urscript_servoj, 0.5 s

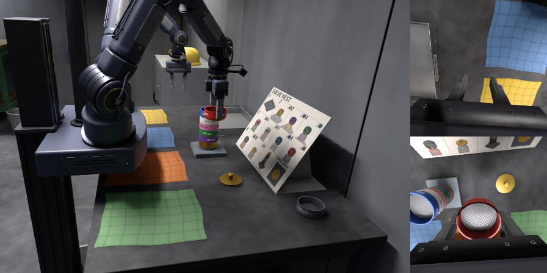R joints -30 36 -4 103 -20 52 40, 421 -38 221, 0 0 -100, 1 -100 0, 79. L joints 24 11 -3 115 -23 47 -101, 346 382 212, 0 -1 -100, -100 -1 0, 44. Torso joints 573. Base. Camera 133 -1077 552, 22 90 -37, 97 -22 5
servoj([-0.5261, 0.6297, -0.0616, 1.7896, -0.3490, 0.9161, 0.7061]) # right
rq_move(73) # right
servoj([0.4128, 0.1898, -0.0451, 2.0090, -0.4089, 0.8290, -1.7578]) # left
rq_move(153) # left
set_torso([0.573])
set_base([0.000, 0.000, 0.0000])

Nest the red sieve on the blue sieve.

servoj([-0.6784, 0.8178, -0.0193, 1.5066, -0.2984, 1.0551, 0.8343]) # right
rq_move(129) # right
set_base([0.000, 0.000, 0.0001])
